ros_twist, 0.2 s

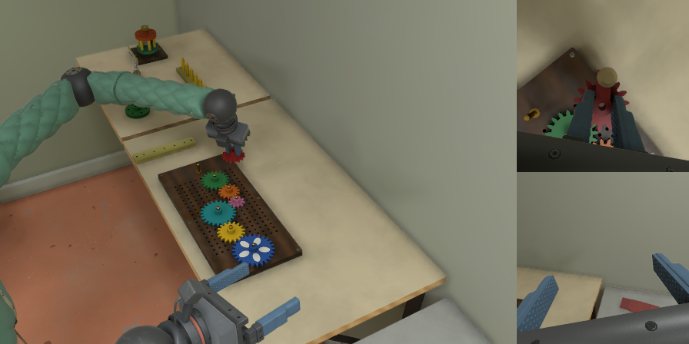R 651 -359 424, 93 37 -7, 37 -89 25, 110. L 798 376 97, 23 26 -94, 76 -65 0, 20. Base. Camera 475 -867 1121, 23 72 -65, 95 -30 1

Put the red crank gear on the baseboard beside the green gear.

right_twist: {linear: {x: 0.000, y: 0.000, z: 0.000}, angular: {x: 0.00, y: 0.00, z: 0.00}}
right_gripper: {position: 0.110}
left_twist: {linear: {x: -0.083, y: 0.020, z: 0.006}, angular: {x: 0.01, y: 0.03, z: 0.72}}
left_gripper: {position: 0.000}
cmd_vel: {linear: {x: 0.000, y: 0.000}, angular: {z: 0.00}}
